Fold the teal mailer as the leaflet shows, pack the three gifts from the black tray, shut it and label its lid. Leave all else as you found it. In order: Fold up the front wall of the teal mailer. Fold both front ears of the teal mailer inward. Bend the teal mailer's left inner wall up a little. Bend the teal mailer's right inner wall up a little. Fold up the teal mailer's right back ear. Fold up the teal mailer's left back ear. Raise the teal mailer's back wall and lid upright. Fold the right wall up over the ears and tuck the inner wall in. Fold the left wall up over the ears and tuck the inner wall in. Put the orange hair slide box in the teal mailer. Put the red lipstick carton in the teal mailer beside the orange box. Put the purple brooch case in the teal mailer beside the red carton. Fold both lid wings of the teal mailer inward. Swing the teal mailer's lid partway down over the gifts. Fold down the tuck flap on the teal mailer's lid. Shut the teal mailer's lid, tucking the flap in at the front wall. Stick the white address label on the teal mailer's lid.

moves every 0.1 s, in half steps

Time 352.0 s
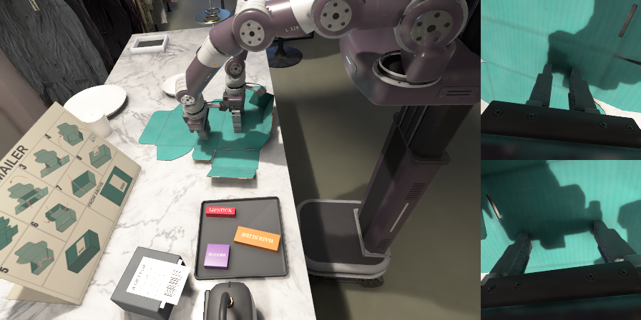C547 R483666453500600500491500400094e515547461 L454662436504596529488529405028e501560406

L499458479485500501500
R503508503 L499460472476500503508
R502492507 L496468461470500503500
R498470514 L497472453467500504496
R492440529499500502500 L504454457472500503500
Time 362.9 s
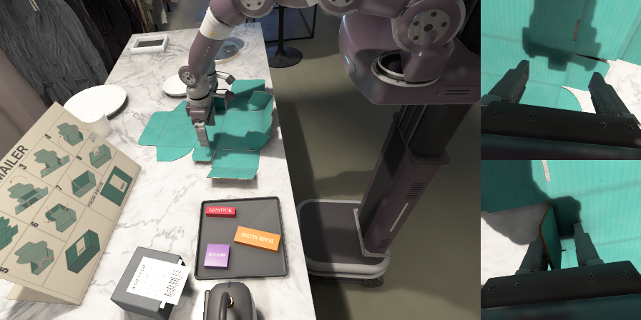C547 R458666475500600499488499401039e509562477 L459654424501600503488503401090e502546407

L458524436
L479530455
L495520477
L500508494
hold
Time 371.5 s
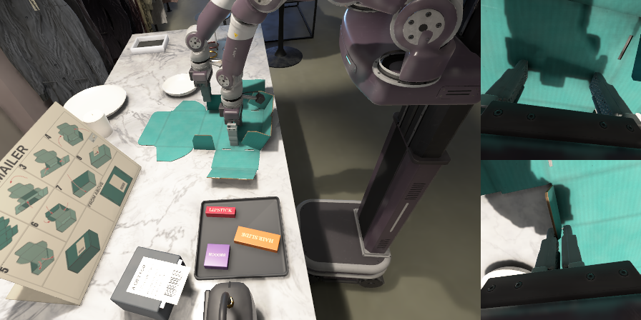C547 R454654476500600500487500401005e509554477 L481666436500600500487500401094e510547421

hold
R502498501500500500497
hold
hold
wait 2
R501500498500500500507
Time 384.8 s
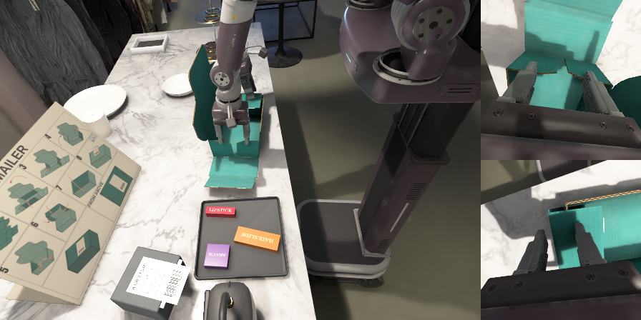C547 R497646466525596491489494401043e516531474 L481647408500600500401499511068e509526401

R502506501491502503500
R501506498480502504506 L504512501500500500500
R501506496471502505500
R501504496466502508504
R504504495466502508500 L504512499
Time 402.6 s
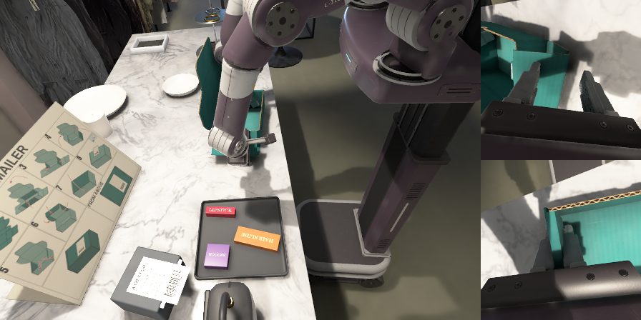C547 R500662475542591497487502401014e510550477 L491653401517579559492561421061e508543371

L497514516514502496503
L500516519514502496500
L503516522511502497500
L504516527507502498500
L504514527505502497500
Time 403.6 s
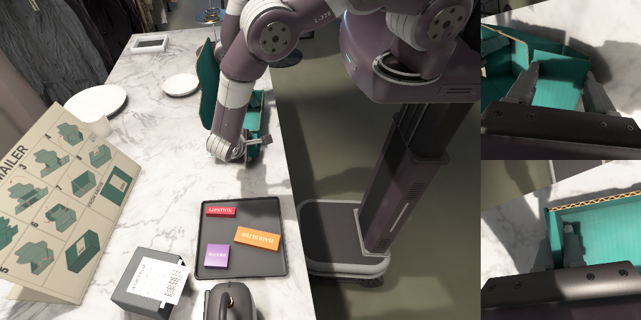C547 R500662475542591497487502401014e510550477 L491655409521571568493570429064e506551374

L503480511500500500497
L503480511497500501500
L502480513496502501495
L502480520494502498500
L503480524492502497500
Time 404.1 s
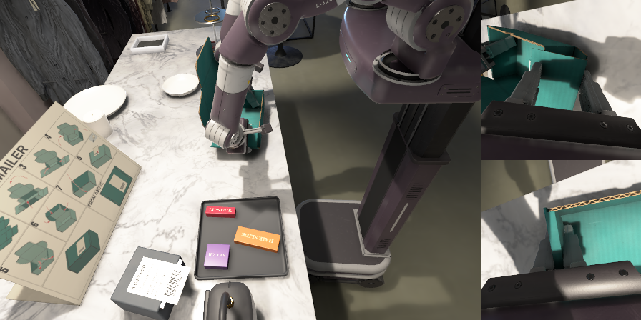C547 R500662475542591497487502401014e510550477 L491650412522572565492568427057e506545377

L504482525491504497500
L505486523490504499500
L503492516
hold
hold
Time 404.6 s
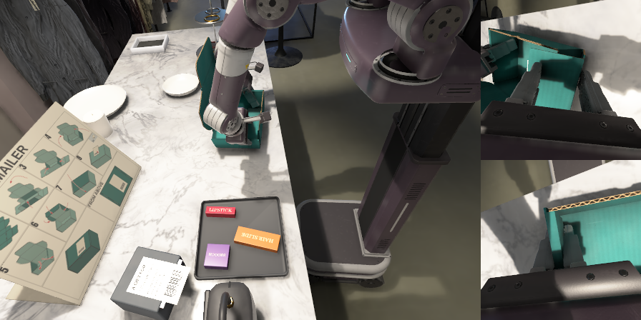C547 R500662475542591497487502401014e510550477 L492647417524576560491563423057e507540382

L500498500
L501498503500500500500
L503496511491500501500
L503494522480500502500
L504496525472500501500
L503498522468502502500
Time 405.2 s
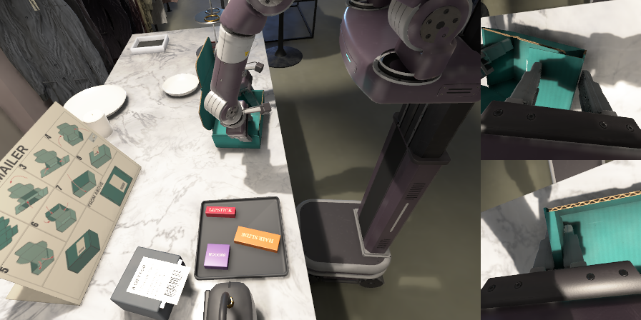C547 R500662475542591497487502401014e510550477 L492646420523583550491554416057e508536389

L503502518464502501500
L502502513465502499497
L503504511465502499500
L501508509466502499497
L502510507466502499500
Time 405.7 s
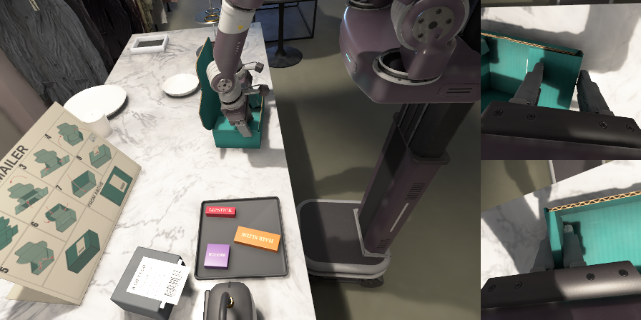C547 R500662475541591497487502401014e510550477 L493648423525595521489525404051e509531403

L501512504467500498495
L501518503468500494500
L502524501470502490485
L502528494480502485500
L502536494492500479500
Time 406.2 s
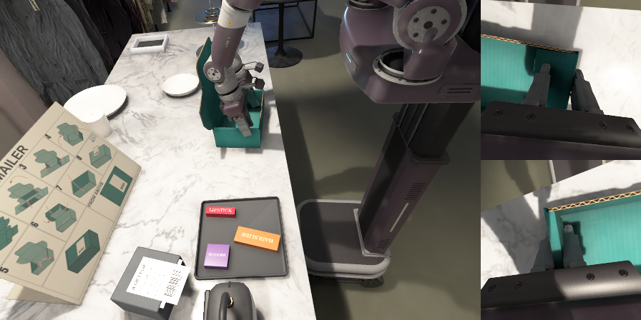C547 R500662475541591497488502401014e510550477 L492651423531595495489498401034e508538413

L505546491494500479500
L508546488491500482491
L509534486490500491500
L511528485491500497490
L509520484492500499490
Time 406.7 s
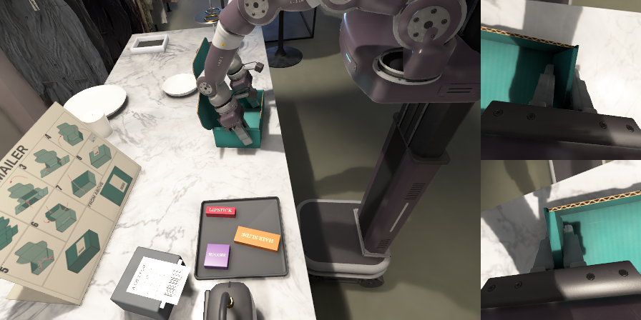C547 R500662475542591497487502401014e510550477 L492659420542590489488493401020e505551413

L509516486492500499490
L508510488494500500491
L509510492494500500492
L509510492494500498492
L509510492494500498492
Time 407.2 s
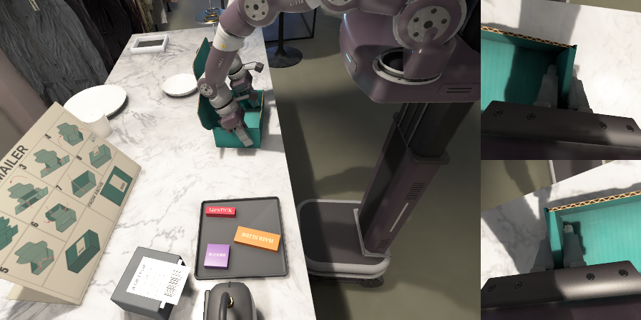C547 R500662475542591497488502401014e510550477 L493660419542590487489491401015e505552413

hold
L509510490494500500500
hold
hold
L509514490492500499505
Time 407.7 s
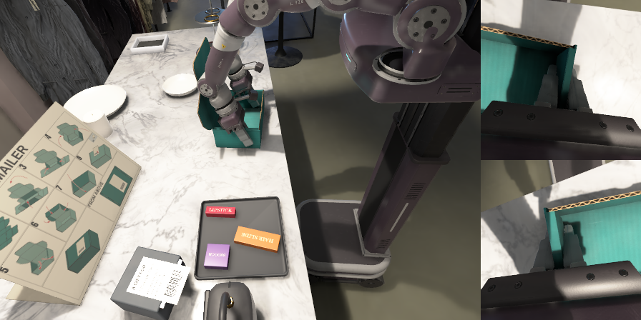C547 R500662475542591497488502401014e510550477 L493660419542590488489492401015e505551412

L509522492
L509528492
L509534492
L509536492492500497500
L509536492492498497505
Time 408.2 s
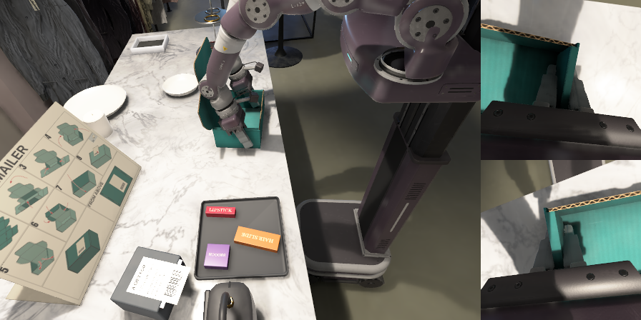C547 R500662475542591497487502401014e510551477 L492662419539591487489491401017e505553413

L511532493
L513526494494498492505
hold
hold
L515522492496498488510
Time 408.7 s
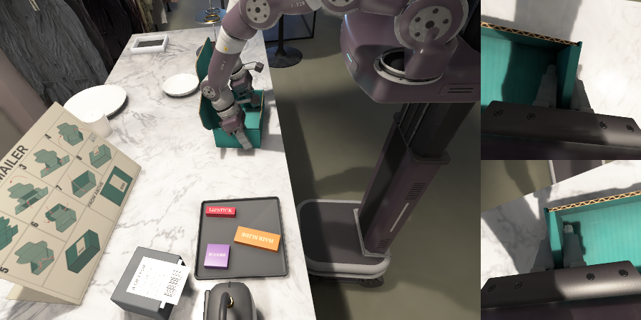C547 R500662475542591497487502401014e510551477 L492663419537592487488491401027e505553413

L515522492496498488503
L515518492494498487495
hold
hold
L516520495
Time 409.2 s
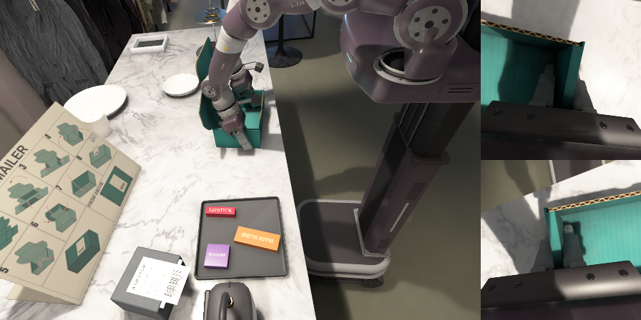C547 R500662475542591497487502401014e510551477 L492664419536592486489489401022e506553413

L518520497
hold
L518520497499500483505
L517510499501502484500
L519500500504502482507
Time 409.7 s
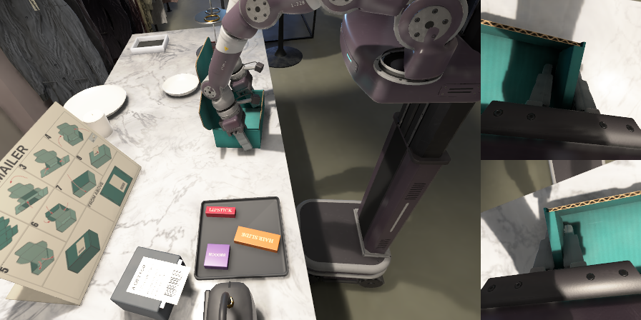C547 R500662475542591497487502401014e510551477 L492663420537592488490491401034e505553413

L518490502506502483500
L516486503506502487500
L512490502505502491500
L504494499
hold
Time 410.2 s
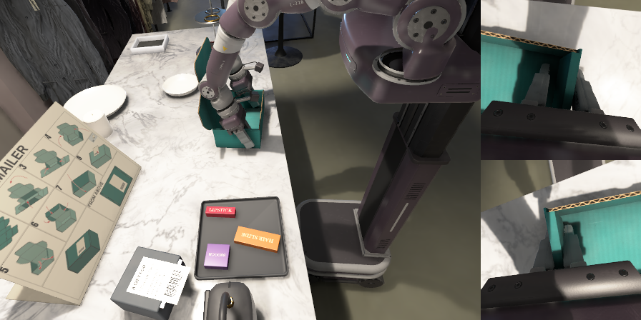C547 R500662475542591497487502401014e510550477 L494661420543590491489496401034e505552412

hold
hold
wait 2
L501500496
hold
hold
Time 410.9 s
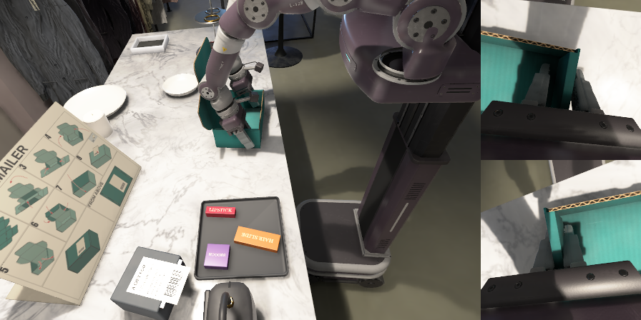C547 R500662475542591497487502401014e510550477 L494661420543590491489496401034e505552412

hold
R504502499504500495517
hold
hold
hold
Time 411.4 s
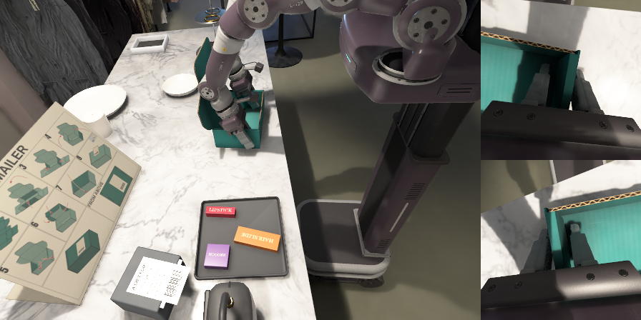C547 R500662475542591498487503401031e510550477 L494661420543590491489496401034e505552412

R504502499501498496506 L502488501
R504502499501498496500 L502470501
R504492499 L498450499502500507503
R503474497 L492436499504500518500
R499452497501500504500 L487430496506500527500
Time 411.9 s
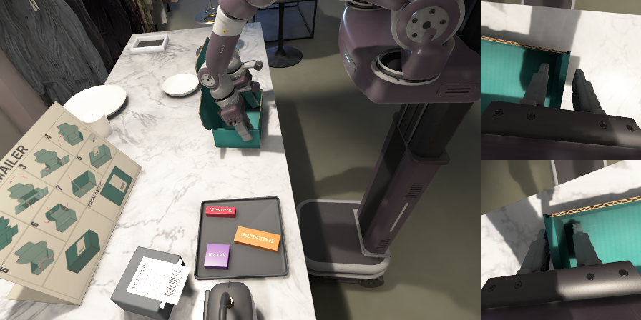C547 R500659475543590498488504401037e511549477 L492651420535594493489497401037e507541411

R494434500499500515500 L482432490508500532500
R491428503500498525500 L478440465508502534500
R489428507500498532500 L474454426506502532500
R494434523500500532505 L472466392503502528500
R508440553501500530500 L472474375502504526500
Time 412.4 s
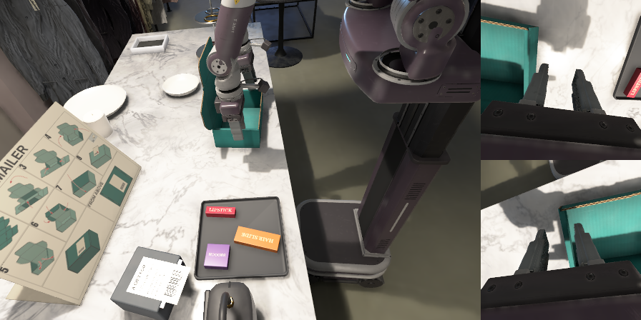C547 R498642478519598498488501401042e518526478 L485638403507600499488500401037e513520400

R521444576504500527508 L478482369501506523504
R530448588504500525500 L494492365499506516500
R529456579504500520500 L509502364499508510508
R522468560502500513500 L523514366499508504500
R515480537502500507500 L529522366498510499507
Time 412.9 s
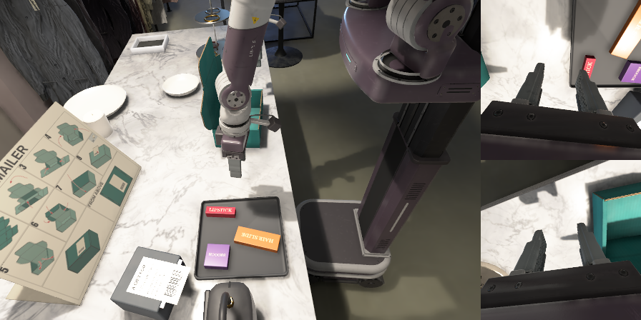C547 R504631497501600500488500401048e530510490 L486638369496600500481500402055e515516376

R506492515 L531528367497510495500
R501498503502500501503 L533528368497510495506
L533526376497508497500
L530520396497508497503
L524514428
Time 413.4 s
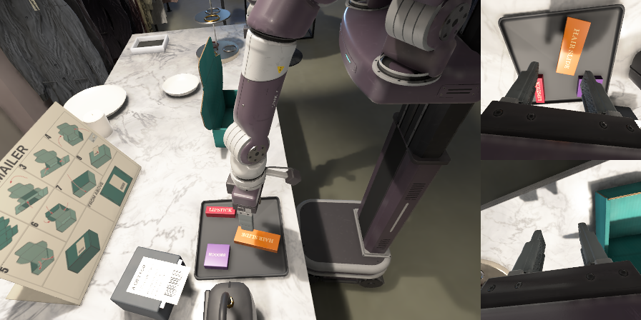C547 R504630498500600501488501401051e531509491 L493644339499600500473500404064e519523354

L514508456499504497500
hold
L503500497498500499500
hold
hold
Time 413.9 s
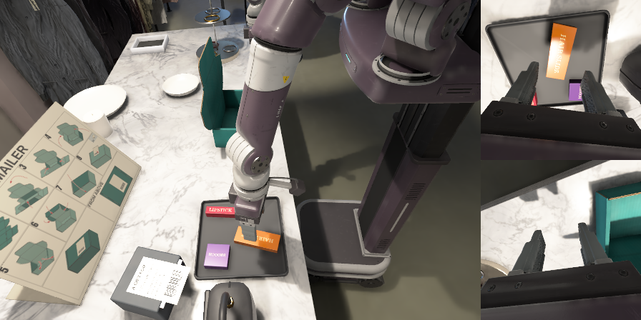C547 R504630498500600501488501401051e531509491 L494645335499600499472499404064e520525350

hold
hold
R504498501 L503498503
R503498503
hold
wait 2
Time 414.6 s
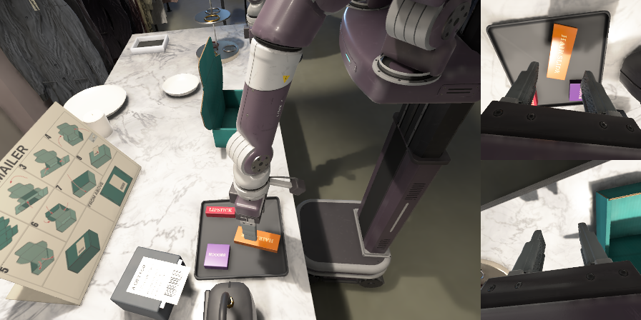C547 R504630498500600501488501401051e531508492 L494645335499600499473499404064e520524350

Re509504499 L504518501
L506538502
L508554503500498500500
L506554502
L506554502
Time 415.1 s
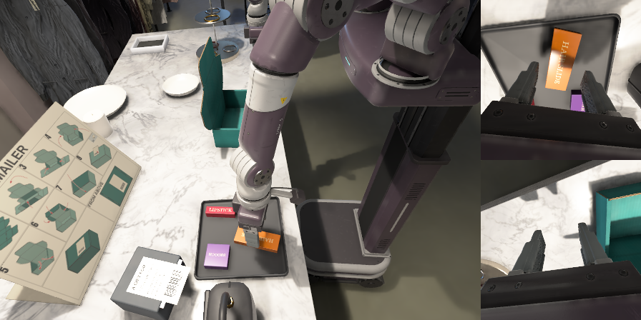C547 R504630498500600501488501401051e533509491 L495654335500600500473499404064e518533349

L504546501
L504538501
L502530501
L502516501
hold
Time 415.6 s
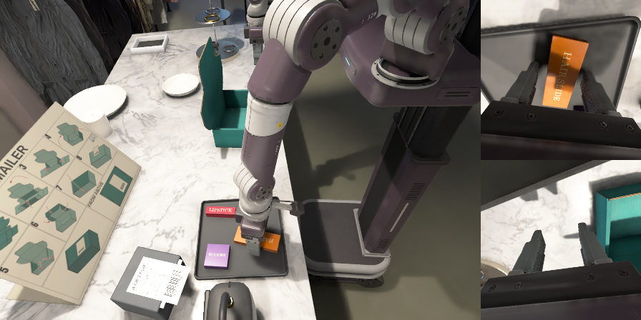C547 R504630498500600501488501401051e532509491 L495665335500600499473499404064e516542348

hold
L501498503500500500497
hold
L502498501500500500497
hold
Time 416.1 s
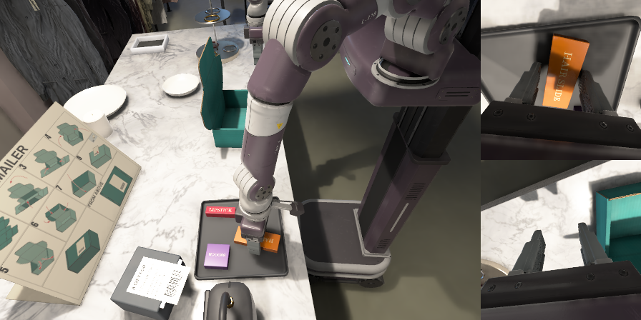C547 R504630498500600501488501401051e532509491 L495665335500600499473499404058e516542348

L502498501500500500497
hold
L502498501500500500497
hold
L502498501500500500497
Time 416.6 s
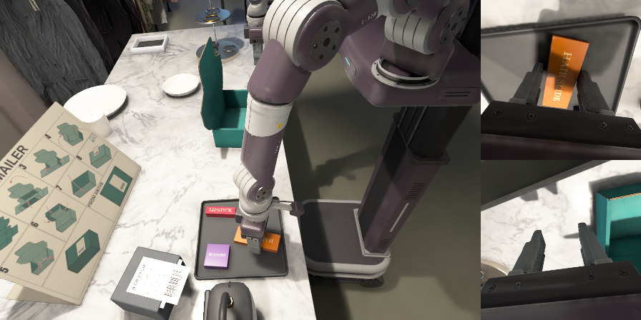C547 R504630498500600501488501401051e532509491 L495665335500600500473500404049e516542348

hold
L502498501500500500497
hold
L501498503499500502497
hold
